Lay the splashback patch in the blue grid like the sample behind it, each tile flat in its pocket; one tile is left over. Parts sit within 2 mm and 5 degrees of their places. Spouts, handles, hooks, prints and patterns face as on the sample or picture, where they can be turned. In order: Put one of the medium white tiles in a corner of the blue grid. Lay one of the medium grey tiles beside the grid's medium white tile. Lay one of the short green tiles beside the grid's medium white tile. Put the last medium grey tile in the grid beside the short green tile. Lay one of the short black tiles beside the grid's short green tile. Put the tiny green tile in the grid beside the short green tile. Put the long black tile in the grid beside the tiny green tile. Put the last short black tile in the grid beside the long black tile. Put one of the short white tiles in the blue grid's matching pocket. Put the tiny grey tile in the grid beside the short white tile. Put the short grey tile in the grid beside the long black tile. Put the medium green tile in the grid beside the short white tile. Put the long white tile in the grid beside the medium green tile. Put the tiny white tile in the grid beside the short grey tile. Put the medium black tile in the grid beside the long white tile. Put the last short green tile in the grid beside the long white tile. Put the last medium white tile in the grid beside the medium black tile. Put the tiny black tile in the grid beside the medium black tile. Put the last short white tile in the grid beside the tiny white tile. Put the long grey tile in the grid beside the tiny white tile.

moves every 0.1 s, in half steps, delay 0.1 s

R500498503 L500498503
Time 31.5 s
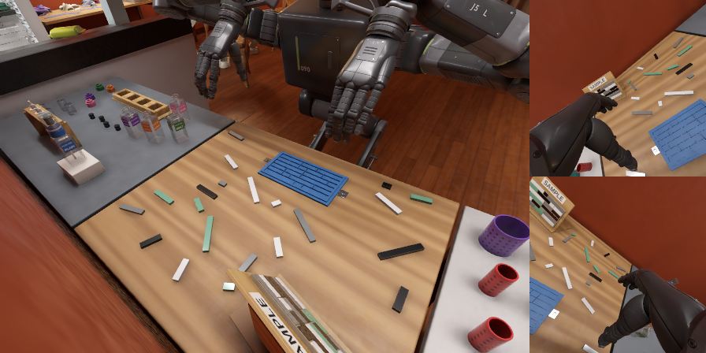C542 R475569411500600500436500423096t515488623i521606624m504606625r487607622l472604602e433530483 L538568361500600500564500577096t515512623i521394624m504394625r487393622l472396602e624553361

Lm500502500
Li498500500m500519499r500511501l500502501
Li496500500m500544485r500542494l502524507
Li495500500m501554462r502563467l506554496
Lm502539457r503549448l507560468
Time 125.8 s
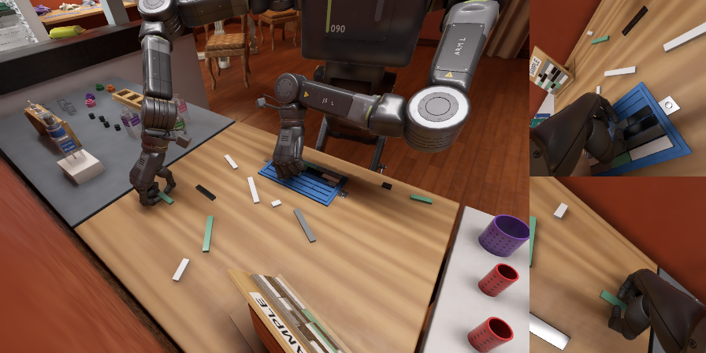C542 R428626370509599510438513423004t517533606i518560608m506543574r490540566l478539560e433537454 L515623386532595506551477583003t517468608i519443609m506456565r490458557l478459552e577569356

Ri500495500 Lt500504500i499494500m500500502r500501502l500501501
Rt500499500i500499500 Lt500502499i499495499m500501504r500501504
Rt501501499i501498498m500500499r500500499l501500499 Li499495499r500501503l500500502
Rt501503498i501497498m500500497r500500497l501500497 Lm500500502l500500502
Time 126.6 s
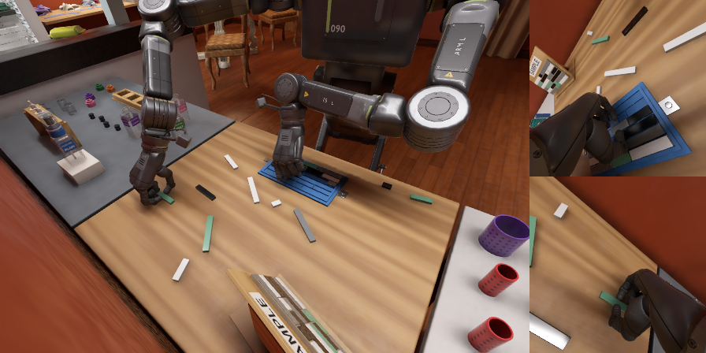C542 R428626370509599510438513423003t517533607i518558608m506543570r490540562l479539556e433537454 L515623386532595506551477583009t517470607i518436608m506456569r490459561l478459555e577569356

Rm500500497r500500497l501501498
Lt500501500i499498501m500500502r500500502l501500501
R503490500m500500497r500501498l500501498 L501492501m500500503r500501503l500500502
R504482502 L503484500m500500504r500501503
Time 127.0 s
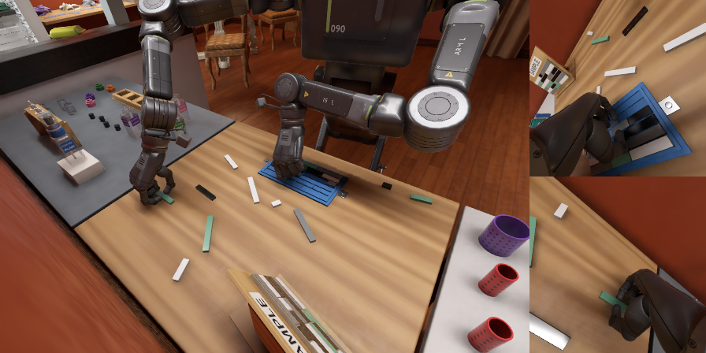C542 R428625370509599510438513423003t517533607i518558608m507543566r490540559l479540553e433536454 L515623386532595506551477583010t517471607i517435608m506457570r490459562l478459556e577569356

R514474503 L507474493499502501500m500500502l500500502
R531472504m500501499r500501499l500501499 L519474485500504503500i500501499m500500502r500500502
R556470505e499486501 L532478470500506506500l501501502
R580470507503500500500 L547482454498508507500
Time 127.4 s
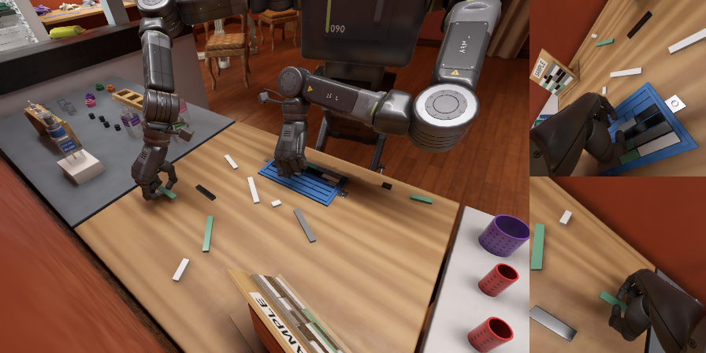C542 R433620371509599510438513423003t517533607i518558608m507544564r490542558l478541552e432534455 L518618383530595505553479582011t517471607i517435608m506457573r490460565l478460558e581567353

R606478511 L560488436498512510500t500499500m500500501
R624486513 L569496428500516511500r500500501e611472452
R631492515503502497500 L574498423500516511500e622468458
R634496515 L574498423498516513500e629464468
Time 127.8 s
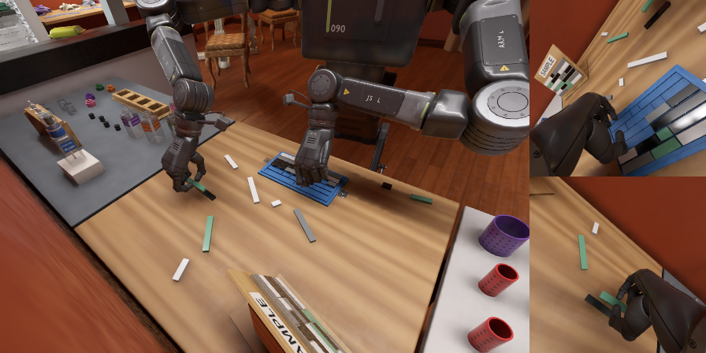C542 R457617373509599511437515423003t517533607i518558608m507544564r490542557l478542552e433535451 L531617368523597502562484576010t517471607i517435608m506457574r490460566l479460559e602561343

R634498515503500497500 L574498423498516513500
R632498516504500499500e524518429 L575498422500518511500
R631500515e531522419 L575498422501518513500
R631498515503502497500e541528415 L574496423501516513500
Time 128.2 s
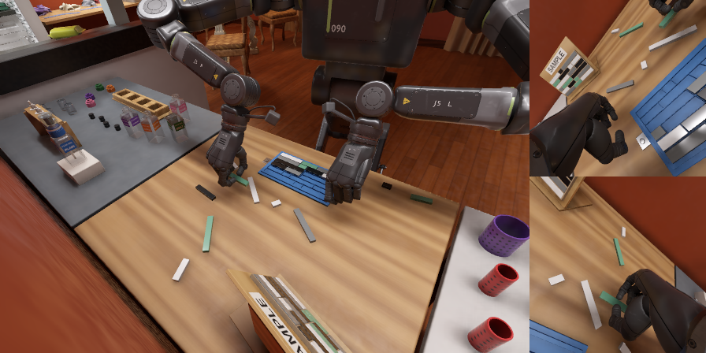C542 R484617376510599513437517424003t517533607i518558608m507544564r490542557l478542552e438539437 L545617352515599499573490568010t517471607i517435608m506457574r490460566l479460559e630554341

R631498515e550532413 L572492425501516513500
R628498515503500497500e561534410 L571488423501516513500
R623500514e570536413 L568488426502514511500
R614500514504500499500e575538422 L563488430502514511500
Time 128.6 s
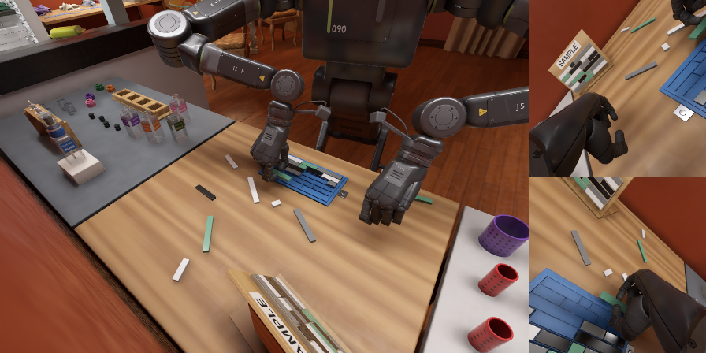C542 R511617378512598515437519425003t517533607i518558608m507544564r490542557l478542552e450546419 L560616335506600499580496559010t517471607i517435608m506457574r490460566l479460559e652544347

R596504512e569534436 L554490444503512509500
R577510510501502499500e560530453 L543490455501510507500
R551512508 L525492471500506506500
R528510507 L513494482500504503500
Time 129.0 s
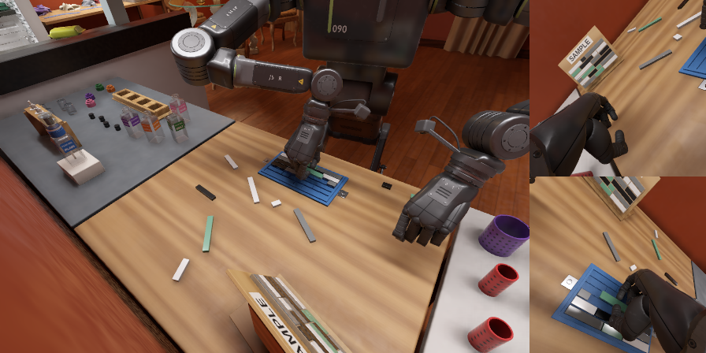C542 R528619380512598516436520426003t517533607i518558608m507544564r490542557l478542552e462552408 L569614325500600500584500553010t517471607i517435608m506457574r490460566l479460559e662538352

R513508505 L507496493
R503506503 L501496499
hold
hold
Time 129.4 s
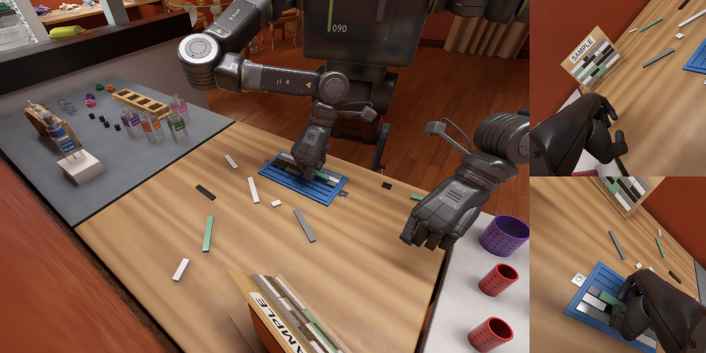C542 R529621381512598516436520426003t517533607i518558608m507544564r490542557l478542552e463554408 L570614324500600500585500553010t517471607i517435608m506457574r490460566l479460559e662538352

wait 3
L496498504
R497498503
hold
R499498501
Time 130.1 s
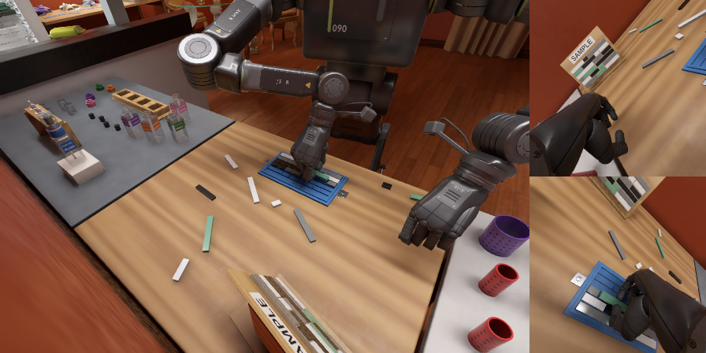C542 R529621381512598516436520426003t517533607i518558608m507544564r490542557l478542552e463554408 L569614324500600500585500553010t517471607i517435608m506457574r490460566l479460559e662538352

hold
hold
R499506501500498500500
R500512503500496500500
R498512504
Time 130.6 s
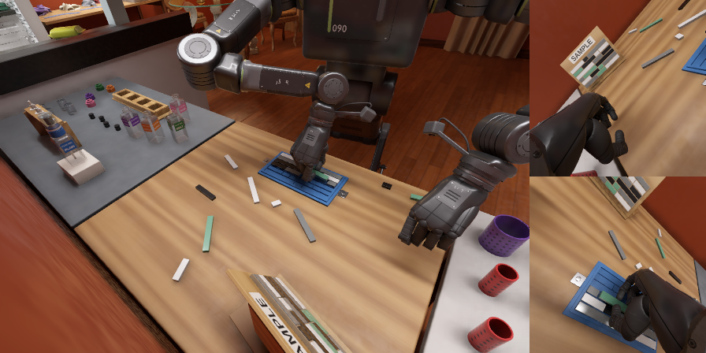C542 R529622380512598516437520425003t517533607i518558608m507544564r490542557l478542552e463554408 L569614324500600500585500553010t517471607i517435608m506457574r490460566l479460559e662538352

R500508503
R501504501
R503502500
R500500500497500497500
